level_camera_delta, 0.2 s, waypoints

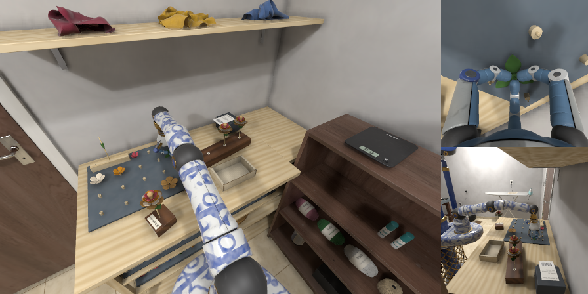R -272 643 712, -5 99 12, -67 -12 73, 10, tips 0 -15 132, 12 7 132, -9 6 134. Base. Camera 1504, 0 65 76, 100 0 0

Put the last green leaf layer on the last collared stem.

R500496500500500500490t500504498i495497497m504497496 B500500500
